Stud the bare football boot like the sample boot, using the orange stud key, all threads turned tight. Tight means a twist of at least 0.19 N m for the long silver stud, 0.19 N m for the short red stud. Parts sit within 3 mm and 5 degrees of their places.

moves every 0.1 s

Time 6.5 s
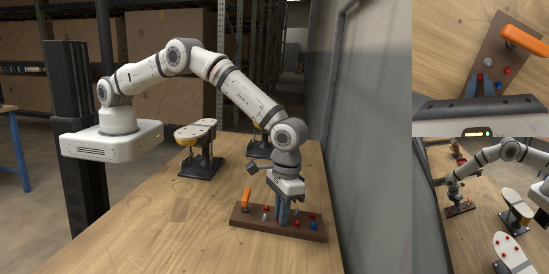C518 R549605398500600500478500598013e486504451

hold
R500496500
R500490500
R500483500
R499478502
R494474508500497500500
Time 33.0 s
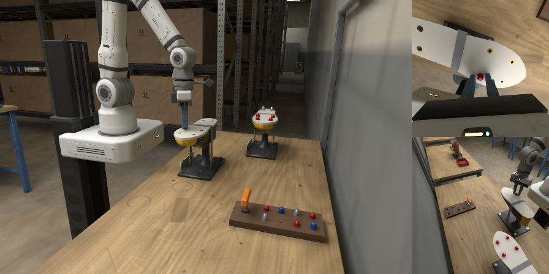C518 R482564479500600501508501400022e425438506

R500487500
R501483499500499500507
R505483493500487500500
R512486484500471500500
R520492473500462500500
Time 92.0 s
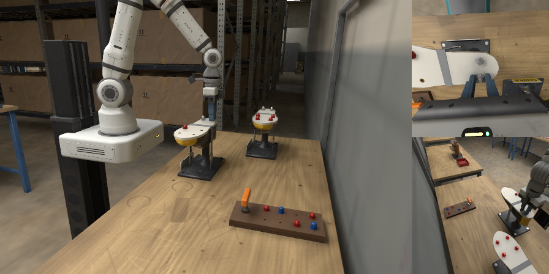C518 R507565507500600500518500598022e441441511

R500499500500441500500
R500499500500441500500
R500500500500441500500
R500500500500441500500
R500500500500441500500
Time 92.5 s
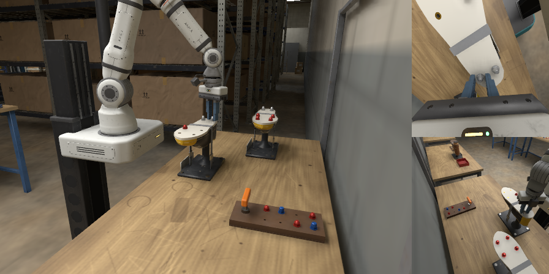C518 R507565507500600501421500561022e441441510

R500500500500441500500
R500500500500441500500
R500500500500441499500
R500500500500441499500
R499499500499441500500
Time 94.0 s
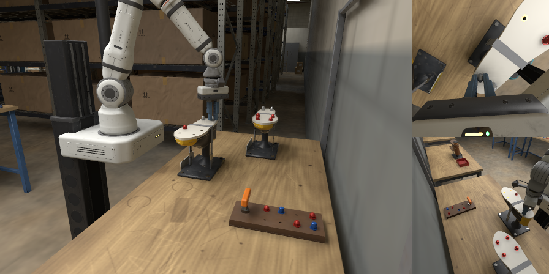C518 R507565507500600500404500474013e441441511

R500500500500559500500
R500500500500559500500
R500500500500559500500
R500500500500559500500
R500500500500559500500
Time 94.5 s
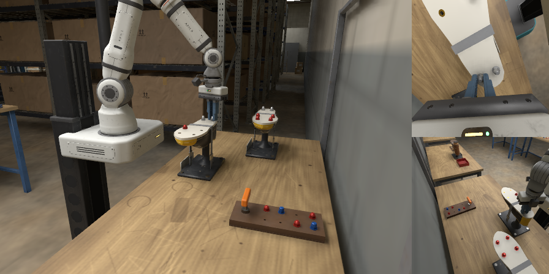C518 R508565507500600500424500565013e441441511

R500500500500559500500
R499500500500559500500
R499500500500559500500
R499500500500559500500
R499500500500559500500
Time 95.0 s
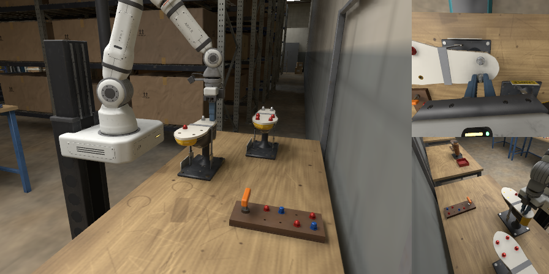C518 R508565507500600500523500597013e441441511

R499500500500559500500
R499500500500559500500
R500500500500559500500
R500500500500559500500
R500500500500559500500
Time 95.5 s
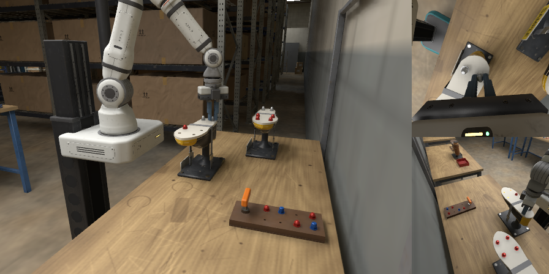C518 R507565507500600500599500514013e441441511

R500500500500559500500
R500500500500559500500
R500500500500560500500
R500500500500560500500
R500500500500550500500
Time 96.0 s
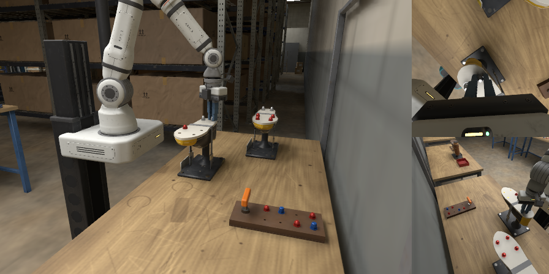C518 R507565507499600500559500419013e441441511

R500500500500527500500
hold
R500500500500501500500
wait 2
R500500500500500500510
R500500500500500500509
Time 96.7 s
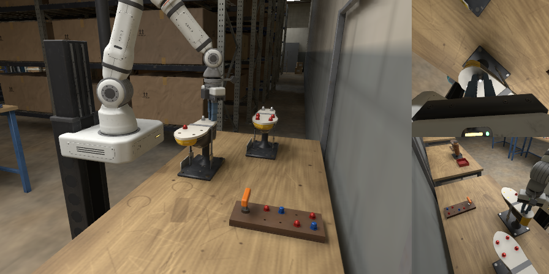C518 R507565507499600500546500411013e441441511

hold
hold
hold
hold
R500498500
R500494500
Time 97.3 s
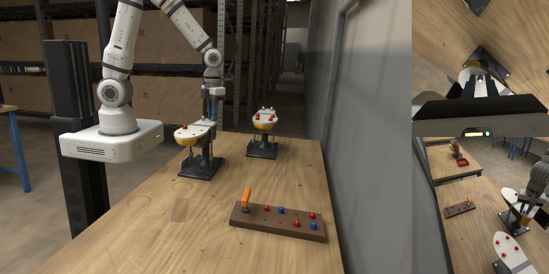C518 R507564507499600500546500411022e441441511

R500490500
R500485500
R501482496500499500507
R505484484500496500500
R511488470500492500500
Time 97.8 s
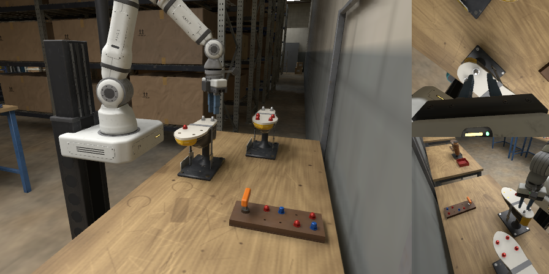C518 R508557504500600500548500412029e437440510

R517495457500487500500
R519500449500482500500
R520504444499477500500
R521508443499473499500
R521512444500469499500
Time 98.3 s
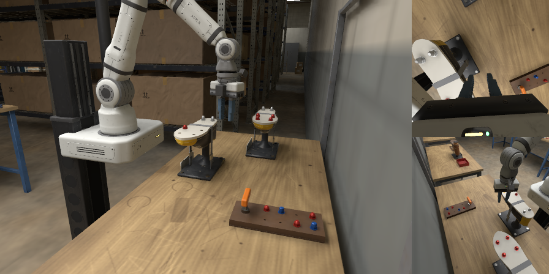C518 R519558475500600500580500439029e447444501

R520516445500466500500
R520520445499464500500
R520523446499464499500
R520524447499463499500
R520524448499463500500
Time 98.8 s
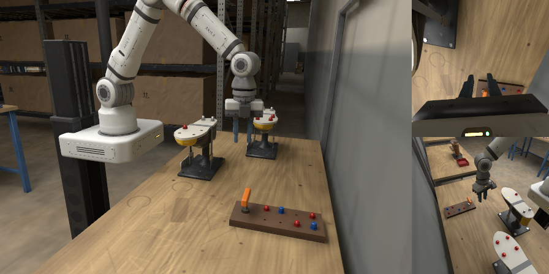C518 R530569446500600501600500501029e463455485

R520525448499465500500
R519525447499467500500
R519525448500469500500
R518526452500472499500
R516526459499477499500
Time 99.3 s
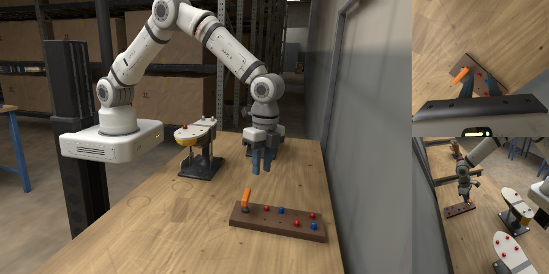C518 R540583419500600501584499555029e476473467

R511523470499482500500
R507519483499487500500
R503513492499492499500
R501506497
hold
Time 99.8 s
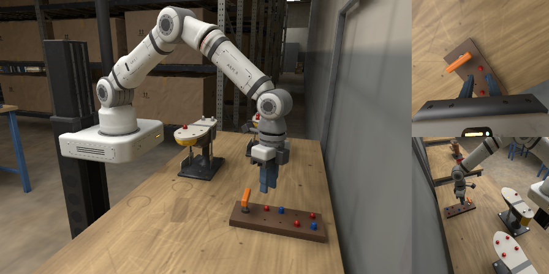C518 R543590412500600500573500568029e480483461

hold
hold
R500503501
R500509501
R500517501
R500521500
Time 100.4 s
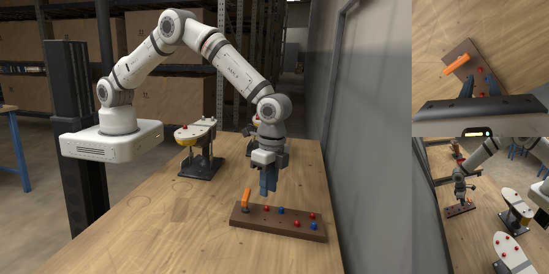C518 R543593412500600500573500568029e481484460

R500524500
R500524500
R500518500
R500511500500500501500
R500505500
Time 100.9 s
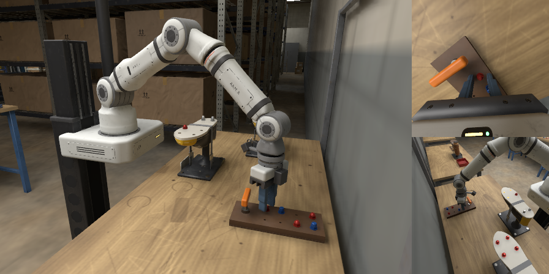C518 R543604412500600500573500568029e484490458

R500502500500500500500
hold
R499499500500500500471
hold
hold
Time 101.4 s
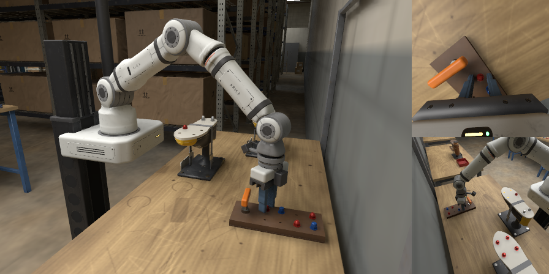C518 R543605412499600500573500568024e484491458

hold
hold
hold
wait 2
R500495500
R500489500
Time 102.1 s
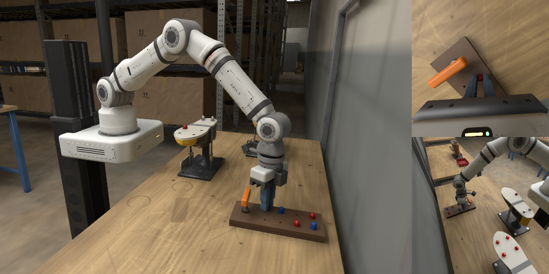C518 R543605412499600500573500568013e484490458

R500483500
R500478500500498500500
R499471501500486500500
R496465504500473500500
R487461511500466500500
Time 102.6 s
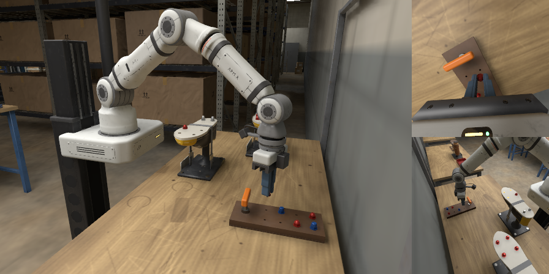C518 R542591413500600500558500581013e480482461

R476460519500463500500
R469462526500462500500
R465464529500462500500
R464467530500461501500
R463468530501461501500
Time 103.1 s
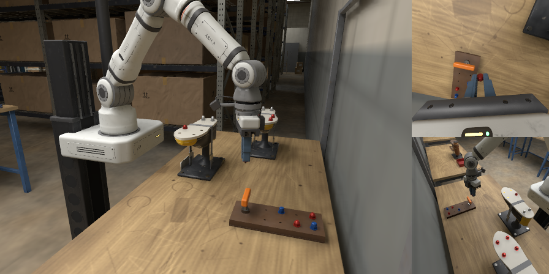C518 R528573424501600499499501600013e465460473

R463469531501460501500
R462470531500460500500
R461473532500460500500
R460477534500460501500
R459483535500460501500
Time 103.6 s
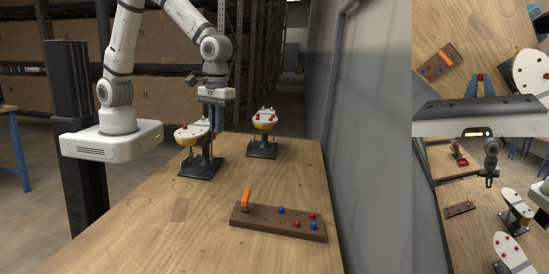C518 R506556443500600499427501568013e444445489

R458487536501460501500
R457492536501460501500
R458496535500461501500
R463501530500462500500
R471505524501463500500
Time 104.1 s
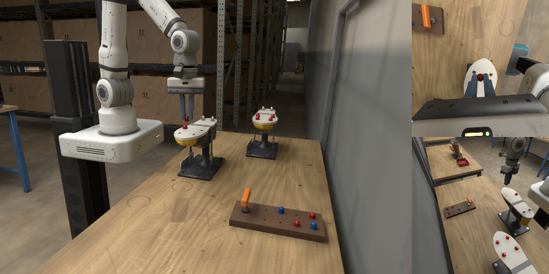C518 R486553460500600499400500509013e423438504

R481509515501464501500
R491510508500467501500
R497506503500480500500
R499502501500493500500
hold
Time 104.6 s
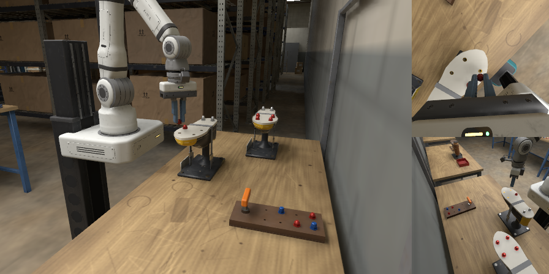C518 R478556466500600500409500458013e421437506

hold
R501506499
R501512499
R501514499
R500513500500500499500
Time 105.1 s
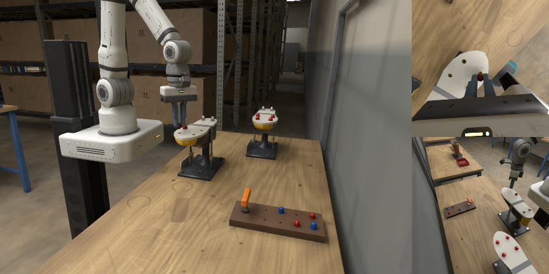C518 R479560465499600500409499458013e424438504

R499510500
R500507500
R500504500
R500503500500504500500
R500501500500524500500
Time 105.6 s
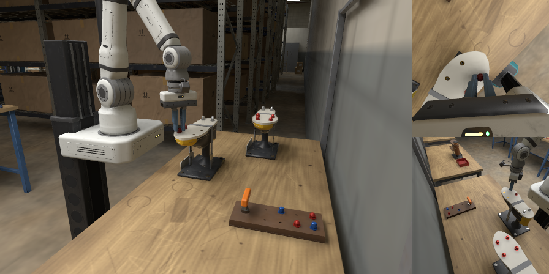C518 R478564466500600500408500460013e426438503

R500501500500546500500
R500501500500557500500
R500501500500559500500
R500501500500560500500
R500501500500560500500
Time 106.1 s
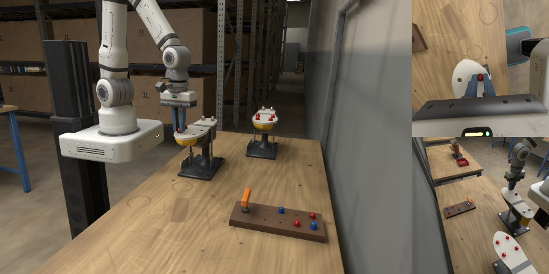C518 R478564466500600500415500553013e426438503

R500501500501560500500
R500501500501559500500
R500501500500559500500
R500501500500560500500
R500501500500560500500
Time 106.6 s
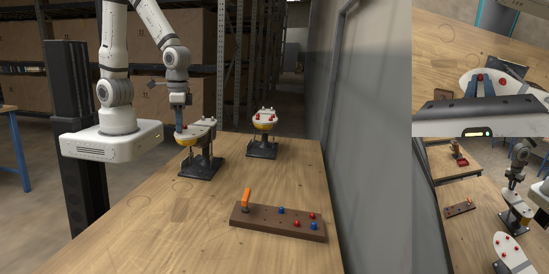C518 R478564466500600500508500600013e426438503

R500501500500560500500
R500501500500560500500
R500501500500560500500
R500501500500559500500
R500501500500559500500
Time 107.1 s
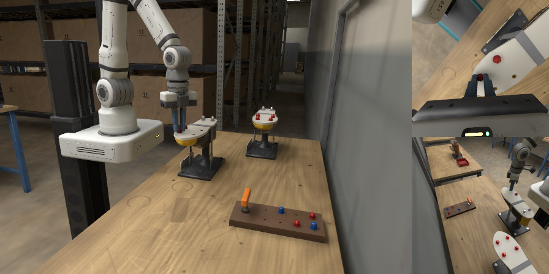C518 R478564466500600500592501539013e426438503

R500501499500560500500
R500501499500560500500
R500501499500560499500
R500501499500560499500
R500501499500559500500
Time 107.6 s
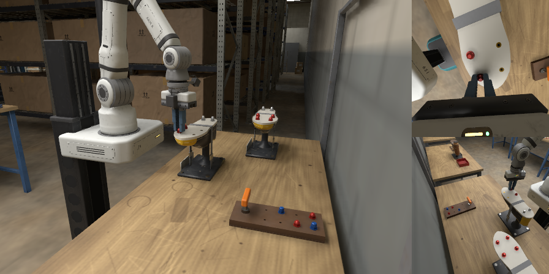C518 R478564466500600500577500436013e426438503

R500501499500559500500
R500501499500560500500
R500501499500556500500
R500501499500536500500
hold
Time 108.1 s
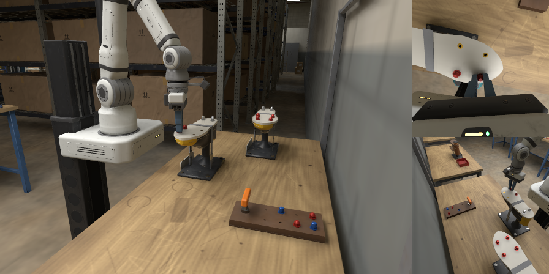C518 R479564466500600500496500400013e426438503

hold
hold
R500500500
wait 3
R500500500500500500510
R500500500500500500509
hold
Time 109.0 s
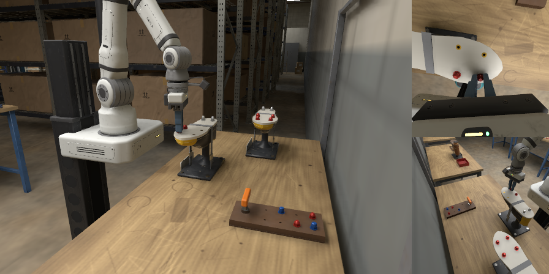C518 R479564466500600500491500400013e426438503

hold
R500500500500491500500
R500500500500469500500
R500501500500450500500
R500501500500442500500
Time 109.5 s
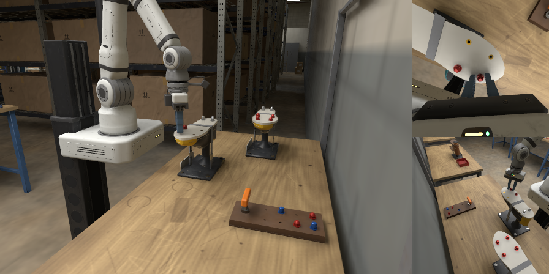C518 R479564466500600500532500405022e426438503

R500500500500441500500
R500499500500441500500
R500499500500441500500
R500500500500441500500
R500500500500441500500
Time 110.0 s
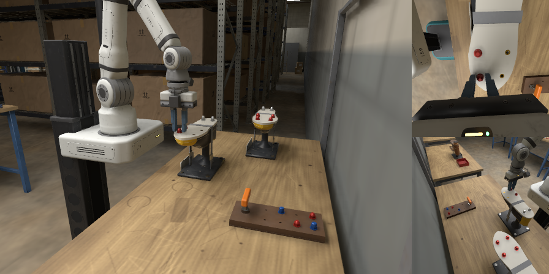C518 R479564466500600500599500484022e426438503

R500500500500441500500
R500500500500441500500
R500500500500441500500
R500500500500441500500
R500499500500441500500
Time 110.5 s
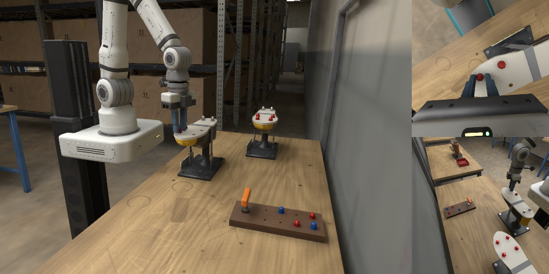C518 R479564466500600500560500580022e426438503

R500499499500441500500
R500500499500441500500
R500500500500441500500
R500500500499441500500
R499500500499441499500
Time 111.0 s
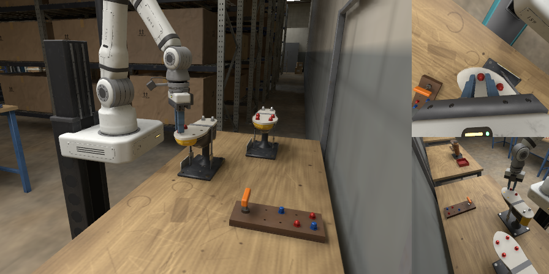C518 R479564465500600500456500590022e426438503

R499500500500441500500
R500499500500442500500
R501500500500441500500
R500500500500441500500
R499500500500441500500
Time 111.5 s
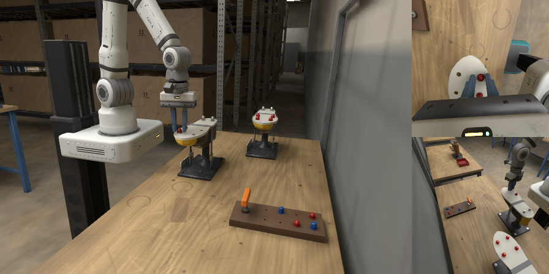C518 R479564465500600500401500514022e426438503

R500499500500450500478
R500499500500472500500
R500500500
hold
hold
